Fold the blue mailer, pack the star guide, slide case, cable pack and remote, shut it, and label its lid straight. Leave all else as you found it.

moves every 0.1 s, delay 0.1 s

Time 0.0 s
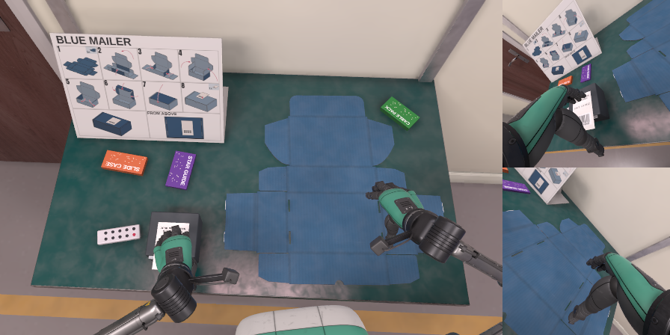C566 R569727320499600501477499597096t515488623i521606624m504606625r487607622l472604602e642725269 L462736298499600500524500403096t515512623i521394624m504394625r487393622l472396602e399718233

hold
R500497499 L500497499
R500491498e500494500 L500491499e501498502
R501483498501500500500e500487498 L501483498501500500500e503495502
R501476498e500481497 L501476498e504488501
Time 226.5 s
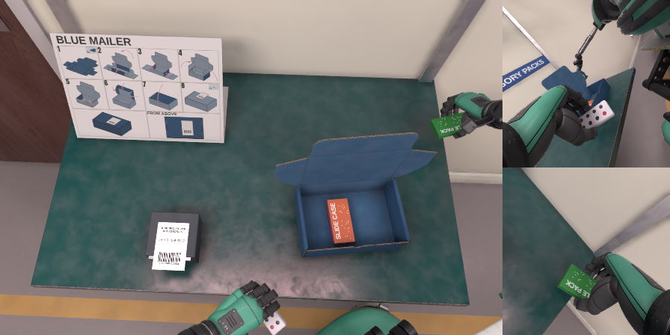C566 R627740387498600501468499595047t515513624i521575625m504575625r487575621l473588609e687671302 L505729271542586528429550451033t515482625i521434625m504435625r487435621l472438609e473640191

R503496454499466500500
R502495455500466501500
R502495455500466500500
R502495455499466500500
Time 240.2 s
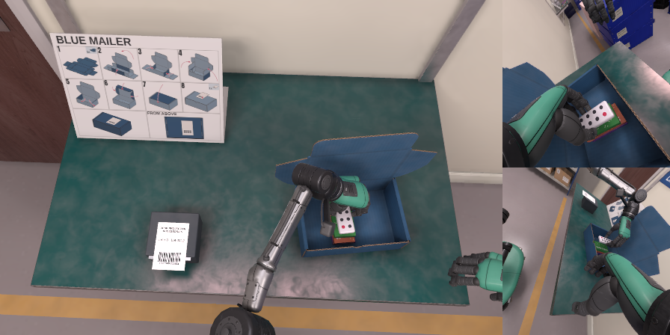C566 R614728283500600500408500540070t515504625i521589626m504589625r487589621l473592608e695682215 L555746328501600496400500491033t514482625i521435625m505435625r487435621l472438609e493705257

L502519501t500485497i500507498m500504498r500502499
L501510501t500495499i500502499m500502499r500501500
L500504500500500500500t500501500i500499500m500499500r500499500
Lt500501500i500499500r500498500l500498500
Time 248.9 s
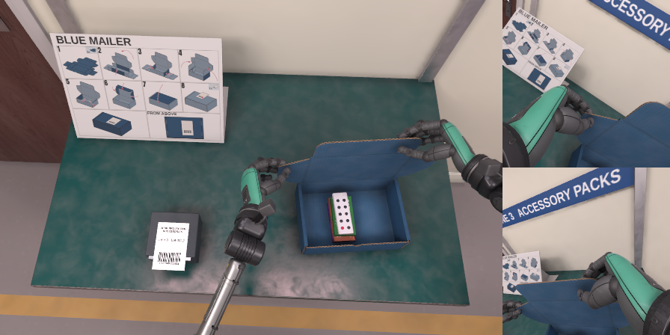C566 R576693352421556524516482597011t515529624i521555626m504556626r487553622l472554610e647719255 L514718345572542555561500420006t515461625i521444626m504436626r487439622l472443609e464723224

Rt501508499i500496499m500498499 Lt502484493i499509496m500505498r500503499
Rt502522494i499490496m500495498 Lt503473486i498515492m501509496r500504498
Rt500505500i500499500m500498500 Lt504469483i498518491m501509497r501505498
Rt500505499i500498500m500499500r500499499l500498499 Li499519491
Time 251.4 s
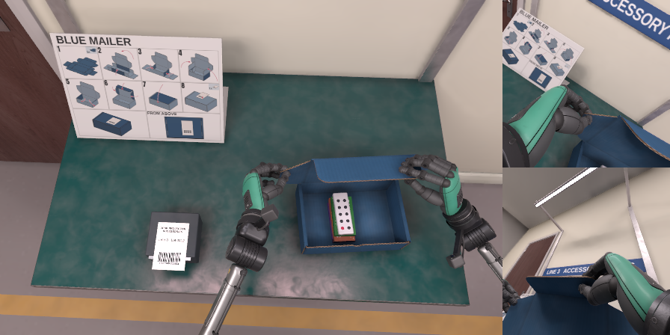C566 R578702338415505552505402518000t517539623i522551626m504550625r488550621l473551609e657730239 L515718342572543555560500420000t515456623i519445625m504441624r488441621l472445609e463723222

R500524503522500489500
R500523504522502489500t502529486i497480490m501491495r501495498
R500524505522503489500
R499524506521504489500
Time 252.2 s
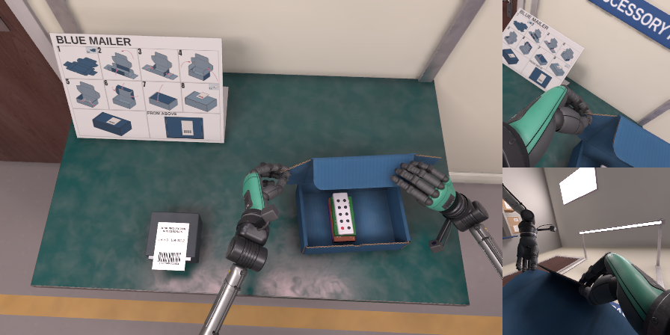C566 R577713340418493557478412458000t515538623i521550626m504553625r488552622l473550609e648727248 L515718342572543555560500420000t515456623i519445625m504441624r488441621l472445609e463723222

R500510503t500499500i500499500m500499500r500501500l500501500
R499507503t500499500i500501500m500501500r500501500l500502500
R499505503t500498499i500504500m500501499r500501500 Li498518492
R499502502498500498500i500502499m500501499r500501499l500502500
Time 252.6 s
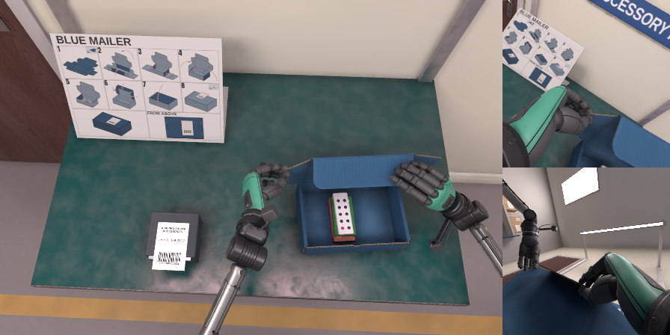C566 R578713340418494558477412458003t515536624i521552626m503555626r487554622l473551609e649727247 L515718342572543555560500420000t515456623i522446625m504441624r488441621l472445609e463723222

R501501501i500503500l500503500
R513499497t501493500i500512498m500509499r500509499l499510500
R527498492498500500500t501487501i500520497m501513500r499518500l499515501 Li499519491
R538497491495501502500t500483501i500526494m500516500r501518500l499517501
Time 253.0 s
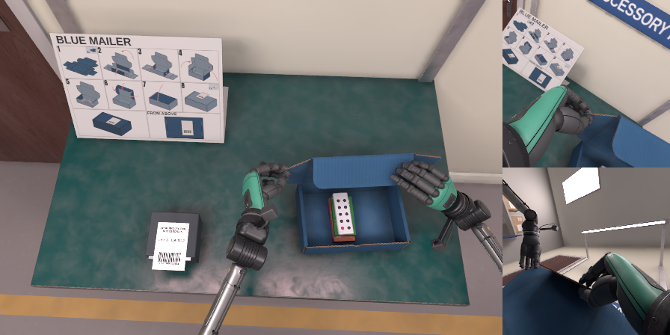C566 R579713340418496557476412460010t515533623i521557627m503558625r487557622l473556609e651727247 L515718342572543555560500420000t515456623i520445625m504441624r488441621l472445609e463723222

R541497492490502504500t500489500i499523494m501512500r501511500l500512501
R534498495481504508500t500496500r501504500l500510500 Li496516493
R526498498473505511500i499504500
R520499500469506513500i500491503m500500501
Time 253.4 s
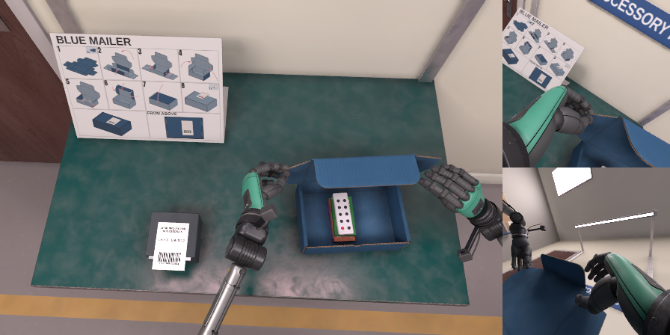C566 R594712337420500560480406474047t515518624i521586621m504574625r488574622l472573610e662727238 L515718342572543555560500420000t516457623i524446625m504441624r488441621l472445609e463723222

R519499501468506514500i501488504m500499500 Li499519491
R518500502469506514500i501490503
R518499504469506513500
R517500506469506513500 Li501521490m501508496
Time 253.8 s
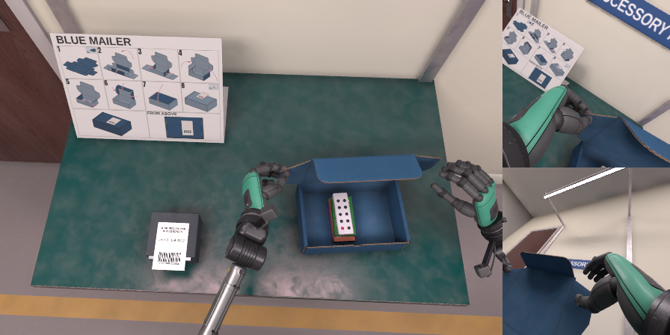C566 R602713338423513563498402518042t515519624i521576625m504574625r488575622l472577610e669728227 L515718342572543555560500420000t514457623i518445625m504441624r488441621l472445609e463723222

R516500508468506513500
R514500510468506513500
R513499512468506513500 Li499519491
R512500514469506513500
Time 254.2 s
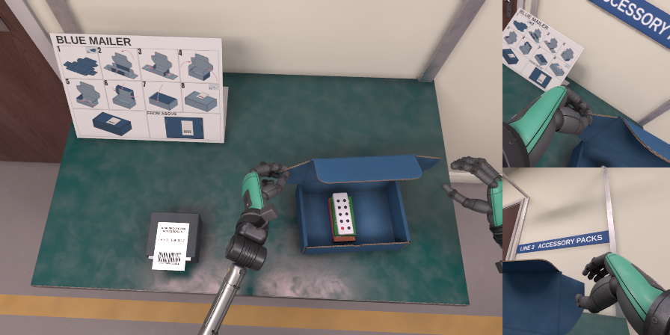C566 R608713341424526560518421558041t515519624i521575625m504574625r488575622l472577610e674727222 L515718342572543555560500420000t515457623i521446625m504441624r488441621l472445609e463723222

R510500515469506513500
R509500517468506513500 Li496516492
R507500518468506513500e498488521
R507501520468506512500
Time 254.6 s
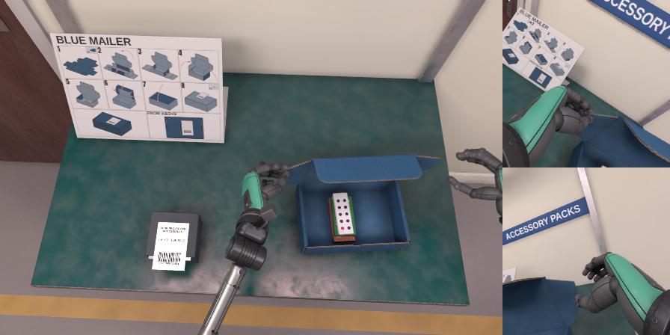C566 R612713345423535553534453581041t515519624i521575625m504574625r488575622l472577610e674724225 L515718342572543555560500420000t516457623i524446625m505441624r488441621l472445609e463723222

R506501519470506511500 Li500520490r500503499
R503501512480504507500
hold
R501500500499500500500 Li498518492
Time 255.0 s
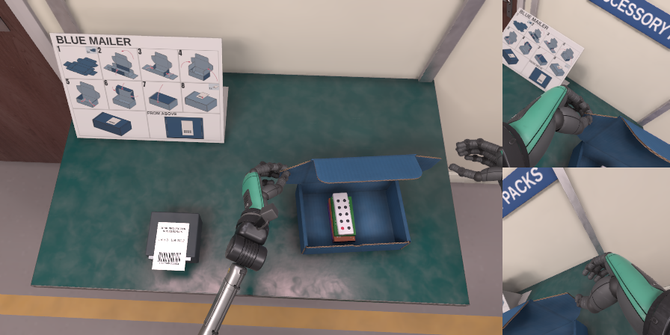C566 R614714353419542541545499589041t515519624i521575625m504574625r488575622l472577610e672720235 L515718342572543555560500420000t515457623i522446625m504441624r487441621l472445609e463723222

hold
hold
R493501499t500502500i500498500m500498500r500497500l500499500 Li499520491
R485502497500501500500t500507500i500492500m500492500r500491500l500493500
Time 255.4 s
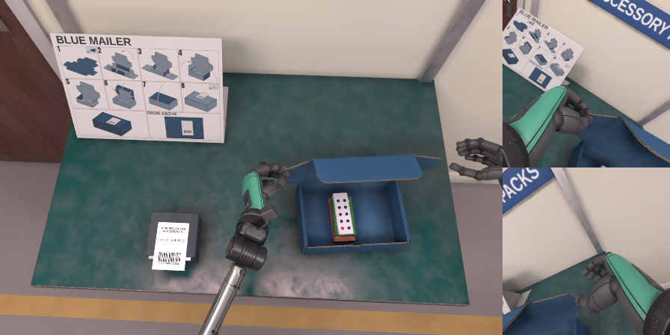C566 R614714353419542541545500589041t515519624i521575625m504574625r488575622l472577610e672719235 L515718342572543555560500420000t515457623i520445625m504441624r487441621l472445609e463723222

R479502495500502500500t500511500i500489500m500489500r500489500l500489500
R478501494t500505500i500495500m500496500r500496500l500494500
R478501494500502500500t500508498i499497499m500499499r500496500l501495500 Li498518491r500502500
R480502495t499500500i500499500m500498500l501497500
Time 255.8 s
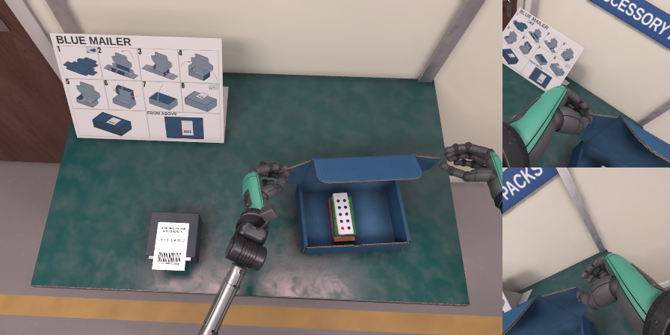C566 R608715352420542542547500588025t515527624i521566625m504566625r488566622l472569610e669723236 L515718342572543555560500420000t515457623i522446625m504441624r487441621l472445609e463723222

R483502496500501500500t500502500i500496500m500496500
R486501497500501500500i500498501
R492500498t500502500i500499500m500499500 Lt504473487i499520491m500509496r501503499
Rt500505499i500498500m500499500r500498499l500496500
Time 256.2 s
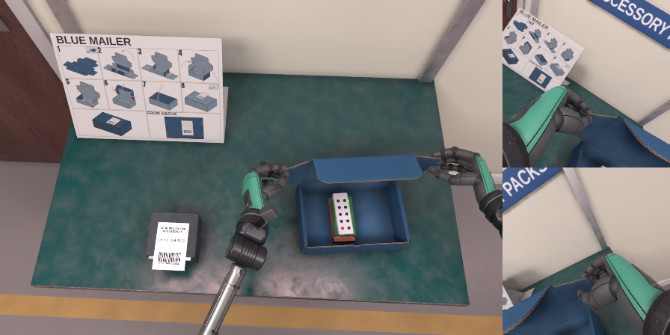C566 R601715350421543544549500587019t515529624i521563625m504563625r488564622l473565610e665726236 L515718342572543555560500420000t515457623i520446625m504441624r487441621l472445609e463723222

Rt500506499i500497499m500498500r500498499l499495500
hold
R497500499t500504499i500498499m500498499r500499500
Rl500499500
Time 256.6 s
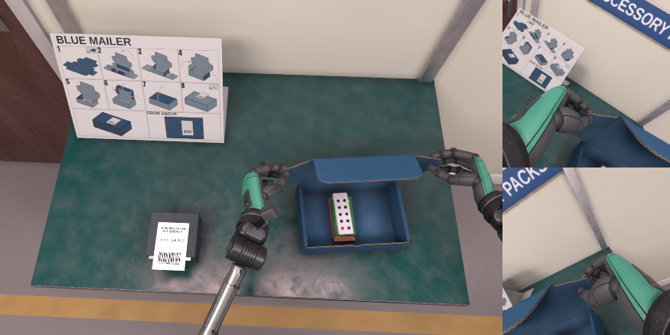C566 R600715350421543544549500587012t515535623i521561625m504562625r487565621l472561610e664726236 L515718342572543555560500420000t515457624i521446626m504441624r487441621l472445609e463723222

Rt500502500i500498500m500498500
Rt500503500m500498500
Rt501503499i500498499m500497499l500499500
Rt501505498i500497499m500496499l500498500
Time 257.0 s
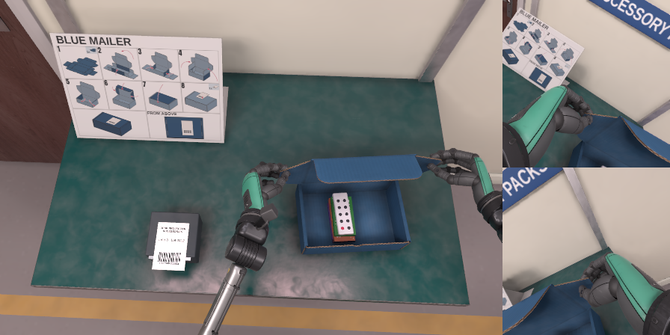C566 R600715350421543544549500587008t515537623i521559624m504562625r487565621l472560610e664726236 L515718342572543555560500420000t515457624i521446626m504441624r487441621l472445609e463723222

Rt501505498i500496499m500496499
Rt500505498m500496499
Rt500506499
Rt501506498i500497499m500496499r500498500
Rt501507498m500495499
Rt501509497i499495499m500494498r501497499l500499500
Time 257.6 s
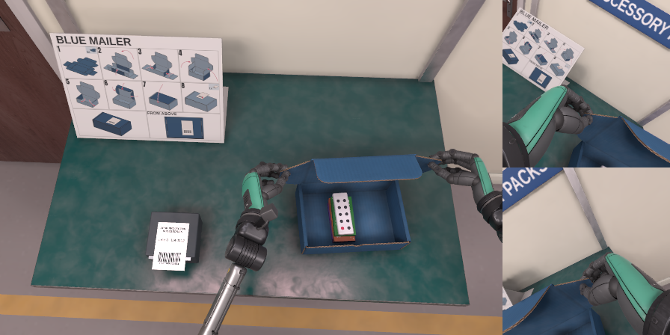C566 R600715350421543544549500587002t516542622i521556624m504560625r487565621l472558610e664726236 L515718342572543555560500420000t515457624i521446626m504441624r487441621l472445609e463723222

Rt501510497
Rt501511496i499494498m501493498l500498500
Rt502513495i500493497
R496502495500505500500t502514494i500492497m501492497 L504502498500496500500
R495503488500513500500t502515494i500492497m500492497l500499500 L509504496500491500500
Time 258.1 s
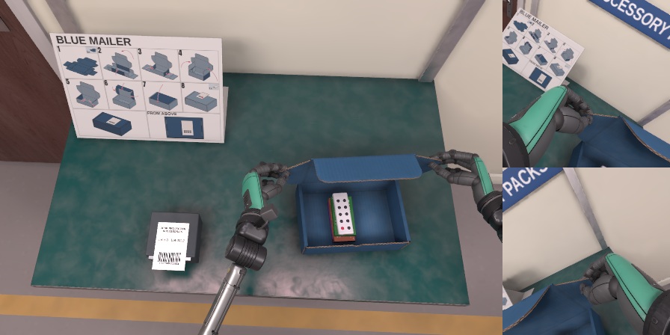C566 R600715350421543544549500587000t516542622i520555624m504559625r488565621l472556610e664726236 L515718342572543555560500420000t515457624i521446626m504441624r487441621l472445609e463723222

R493504482500518500500t502516493i499491496m500491496e481523489 L513505490500486499500
R491504480500520501500t502516493i499490496r500498500e477523490 L516506485500483499500
R490504482500517501500t502517492i499488495m500490496 L517507485499484499500t504474487i498520490r500502500
R490504486500514501500 L517507489499486499500
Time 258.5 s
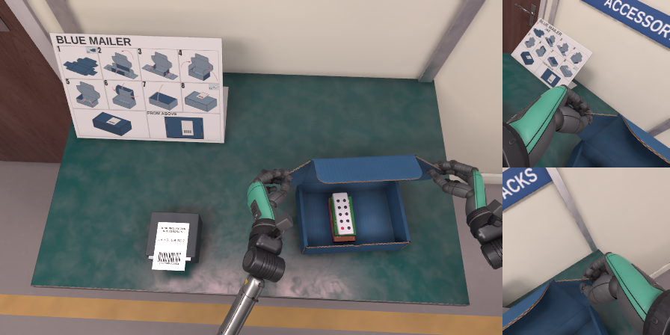C566 R598716344433543560566499575000t516543622i521555624m504558625r488563621l472555610e658734233 L516718339561542567574501433000t515456623i521445626m504441624r487441620l472445609e469730220

R491504489499512500500t502519491i500487495r500498500l500499500 L516507491499489499500
R491504489499511500500t502521490i499486495 L516507492500489500500
R488505488499514500500t502522489i499486494r500498500 L519508492499487500500
R483506486499517500500t502524488i499485493m501491496r500498500l500499500 L523509490499484500500e532514507
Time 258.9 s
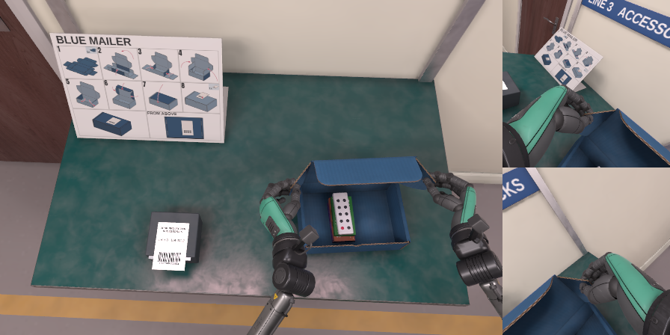C566 R595717339445542572579499561000t517543622i521555624m504557625r488561621l472554610e649739231 L520719334548542577585501447000t517456624i523445626m504443623r487443620l472445609e478737220

R480507485500516501500t502525487i500483493m501490496r500498499 L526509490500485499500t502474486m500506497r500501500e533512507
R479507487501513501500 L525510492501487499500e530509505
R482507488502508501500t501526486i496483492r500498500 L522511493502492499500t501473486m500503498e522507500
R486508488504504501500 L517513492503496499500t500472485i497519491r500501500e512507495
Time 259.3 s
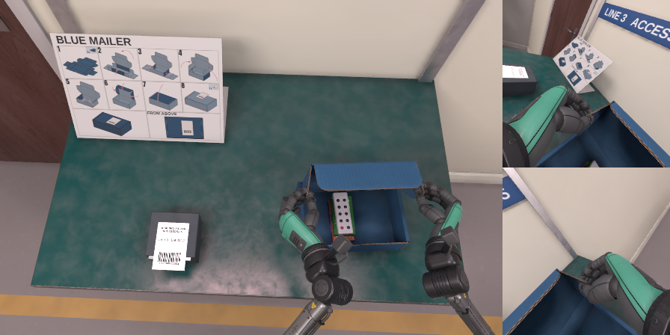C566 R590719334461541582590500543000t519542623i526555625m505555625r488559620l472554610e637743231 L527720329531540586594500466000t518458624i523445625m504445622r487444620l472445609e490742221

R491513486506502502500 L511517489505499498500m500501500e502508485
R497519484508500504500t503527485i503482492m500493496r500498500 L507521487508500497500e495508477
R500523483509499505500 L504525486509501497500
R501526483509499505500 L503527487509502497500t499472486i497521491m500501500r500501500
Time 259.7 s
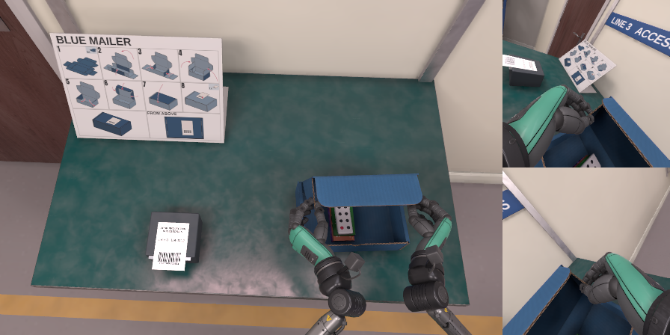C566 R587722329465532588593499538000t515542623i516555624m504555625r488557621l472554610e636746225 L530724324526532591596500472000t518458624i522444625m504446622r488445620l472445609e492745216

R500526485507499504500r500498499 L503528489507503497500
R500525488506498503500e514502481 L503527491506503497500
R500519492504498502500 L504519494504502499500i494518492m500502499r500502500
R500512496 L505510498501502500500
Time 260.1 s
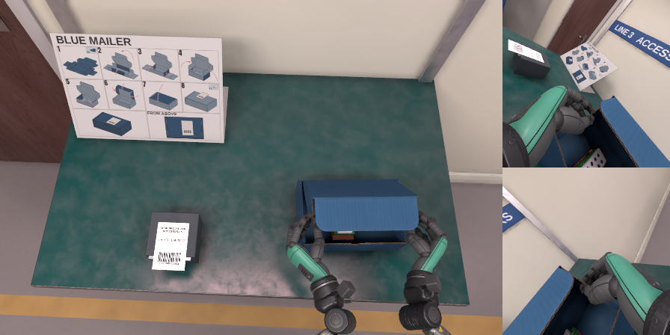C566 R587730323463519591592499538000t514542623i517555624m504556625r488555620l472554610e641748216 L530733318528518594596500472000t519458624i526445625m504446623r488446620l472445609e489747205

hold
Li501523489r501502500
hold
R499502501t503517493i502490496m501495498
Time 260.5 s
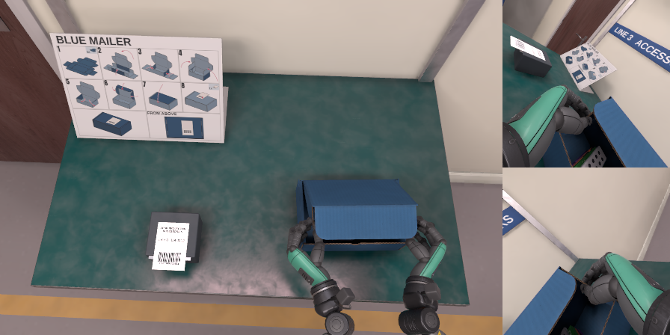C566 R588733321462516591592499538000t514542623i517554624m504556625r488555620l472554610e643748214 L531734317528515595596500472000t513458624i518445625m504445623r488448620l472445609e489747204

R500502501t500502500i500499500m500499500 L502504502t503471485i499521491r500501500
R501502502t500499500i500501500m500501500r500501500l500501500 L502504502
R502502502t500499500i499502500m500502500r500502500l500502500 L501504501
Rt500499499i499502500m500502499r500503500l500503500 L501503502i497519492r500501500
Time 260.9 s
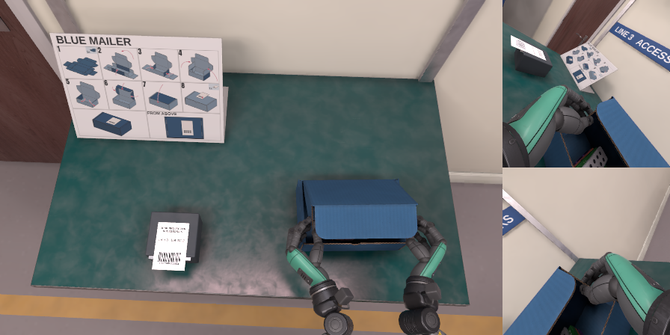C566 R588732321462516591592500539002t514539624i518555624m504557626r488555620l472554610e643748214 L530735317528516595596500472000t515459624i523445625m504446622r488449620l472445609e488747204

R502502501499500500500t500498499i499503500m500503499r500504500l500504500 L501503502
R504501495498499499500t500495500i499505501m500505500r500505500l500505500
R508500483496495498500t501488501i500514501m500510500r500511501l499513500 Li499521490m501503498r500501499
R518497475492492496500t501492501i501508501m500505500r500507502l501508500e535490483
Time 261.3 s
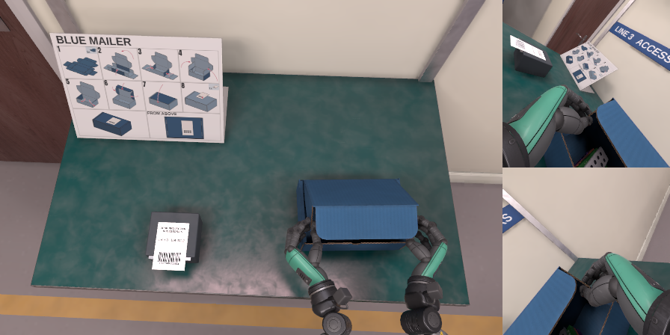C566 R588733321461518590592500539008t514537623i517558624m504560625r488559620l472558610e644748213 L530735317528516595596500471000t514458624i519445625m504446622r488450620l472445609e488747203

R533492477486489493500t501489501i501511501m500508500r500510502l501509500e551480487
R544486488480488489500t501488501i503512501m500510501r500512501l500511500e558469500 Li497518492
R548479500476487485500t500483500i503517500m500515500r500512501l500513500e555460515
R538470510477485483500t500482500i503518500m500516500r500517500l500520499e543458530 Li496517493
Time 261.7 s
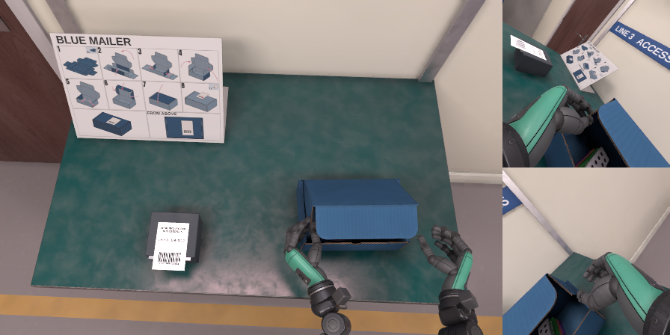C566 R599731312452537579586500552032t515524624i518572625m504570625r488571622l473570610e662741209 L529735317528516595596500471000t516459624i524446625m505446622r488451619l472445609e488747203

R519463515480481482500t500481500i502518500m500518500r500520500l501517498e527461542 Li493514494m500502499
R501459518482478481500t500483500i501515500m500516500r500517500l500514497
R487456520484476481500i500508500r500510499l500508497
R476461519484475481500i500502500l499506498 L502502501t500472486i496520491
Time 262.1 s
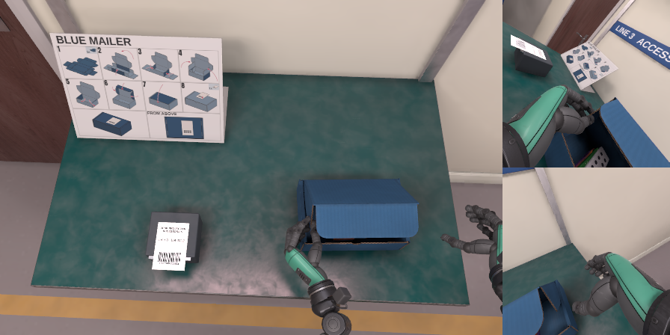C566 R609720315450566556573497568071t515505624i521592626m504589626r488591622l473590609e674725224 L529735317528516594596500471000t518458624i525445625m505446622r488451619l472445609e488747203

R465471517484475481500
R457482514485476481500
R449493511486476481500
R445501510486476481500 Li495518492
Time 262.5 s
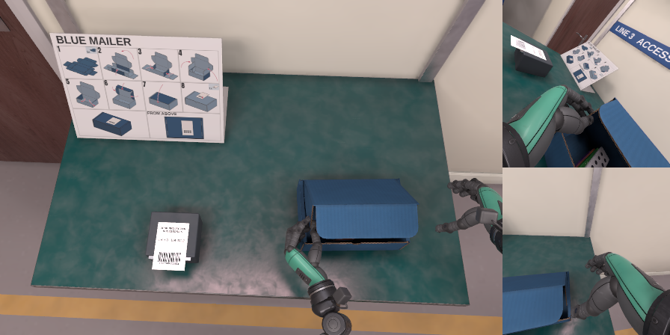C566 R596707321460590518542500591086t514496624i521597626m504596625r488597621l472597606e663714249 L529735317528516595596500471000t517458624i525445625m505446622r488451619l472445609e488747203

R444505510485476481500
R445508510485476482500
R448513508486477482500
R457520506489481485500e456476514
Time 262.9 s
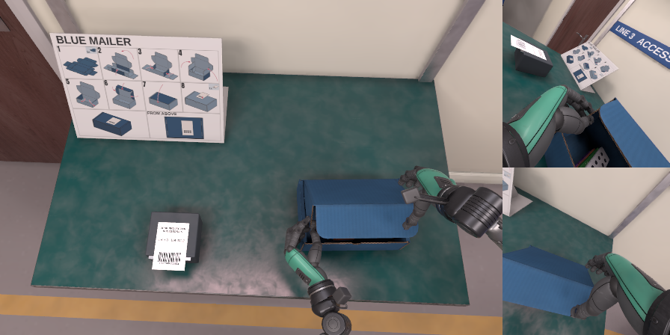C566 R575708324485598488511514598086t514496624i521597626m504596625r488597621l472596606e641703265 L529735317528517595596500471000t517458624i525445625m505446622r488451619l472445609e488747203

R470528504494490492500e478487506
R483531502e494501500
R492530501501500501500
R496520501
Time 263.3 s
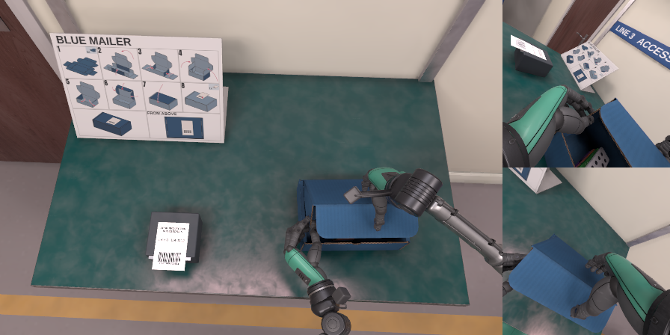C566 R562718325502597476496524597086t514496624i521597626m504596625r488597621l472596606e628697269 L529735317528516594596500471000t517458624i526445625m505446622r488451619l472445609e488747203

hold
R500505500t501501500
Rt502501501m501501500
hold
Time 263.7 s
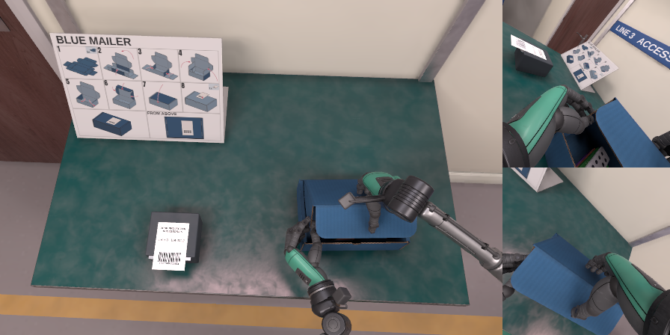C566 R561722325502597477496523597085t513496624i520596626m503596625r488597621l472596606e629699269 L529735317528517594596500471000t517458624i525445625m505446622r488451619l472445609e488747203

Lt501472485i494519491m500503499
Rt503501500
Ri501502499
Rt502501500i501500500m500499500r500497500l500499501 Lt501481492i497513495m500502499
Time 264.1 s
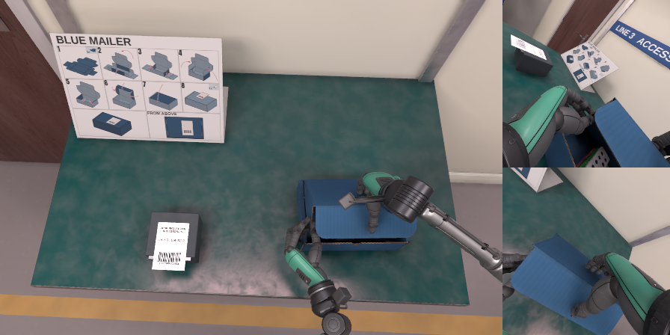C566 R561723325501597478496523597085t514497625i520596626m504596625r488597621l472596606e629699269 L529735317528517594596500471000t516458624i523445625m504446622r488451619l472445609e488747203

R500503500t501506501i500498500m500498500r500494500l500496502 L501501501t501495499i500503499m500501500
L500501501t501501500i501499500m500499500r500499500l500499500
Rt500503501l500498501 Lt501501500i502498500m500498500r500498500l500498500
Rt501501500i501500500m500499500 L499500502t500501499i501498500m500497500r500497500l500497500
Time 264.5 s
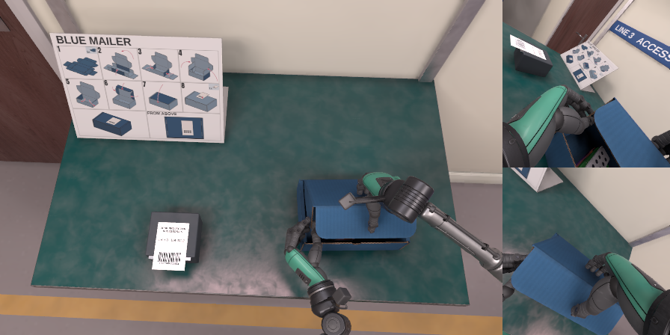C566 R561723325501597478496522597083t514498625i520595625m504596625r488592621l472593608e629700268 L529735317529517594596500471001t517461625i523444625m504445622r488450619l472445609e487747203

Rt501500500 L498500502t500501499i501497500m500497500r500497500l500497500
Rt501500500i501501500 L496499497499502500500t499509499i500492500m500492501r500491501l500493500
Rt501499500 L493498483496506501500t499511500i499489500m500490502r500490501l499490500e476492486
Ri500501500m500501500 L484495472492511504500t499506500i497494500m500494502r499492502l500494500e457481478
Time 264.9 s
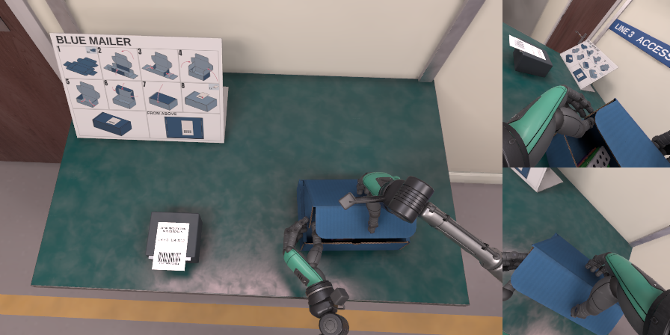C566 R561723325501597478496522597084t514497625i521595625m504595625r488591621l472593608e629700268 L529735316531518593595500469011t516465624i524439625m504439622r488444620l472439609e486746202

L466490474484514508500t499506500i498495500m500493502r499491501l500493500e438464481
L450484483478515512500i498498500m500496501e428446490
Ri500501500 L439482494478514517500m500498501r500495500e428429496
R500503500500500500500t500505501i500499501m500498501 L436485500483512521500t500502501m500501501e438421493
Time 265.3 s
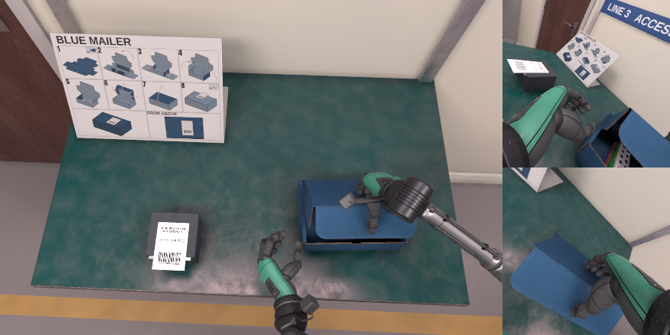C566 R561723325501597477496523597085t514496624i520596625m504596625r488591621l472593608e629700268 L514732307544543579587502451025t515472624i522433625m504431625r487434621l472431609e464733196

R500506498505501501500t500507502i501498501 L436490502495509525500e453422484
R501508497509501501500t500508501i501497500m500497500r500499500l500499500 L439496500506507528500
R501509497509501501500i501498500 L452500498510507526500e482448479
R501508498508501500500t501505500 L463502497509508523500e496481475
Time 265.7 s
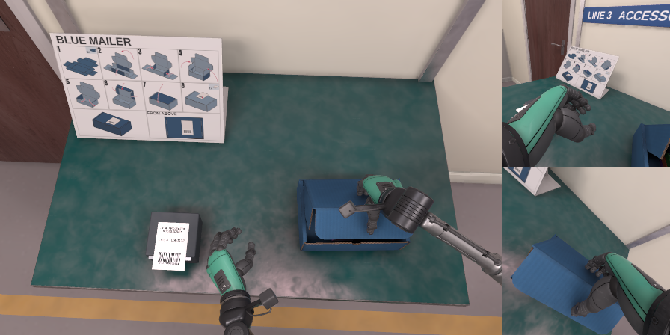C566 R561724325501599486497514599079t514500625i521593626m504594625r488591621l472592608e631702268 L489729307534560572574530440026t515474625i521432625m504433626r488433621l472430609e444703190

R501509498508501500500i500498500m500498500 L466505495509507521500
R501509498509500500500t501503500i500497500m500497500r500498500l500499501 L460509486511507524500
R501509498510500501500t501504500m500498500 L456514476513507528500
R501508499508500501500t501505500i500498500m500498500r500497500l500497501 L463516474510506525500e537545449
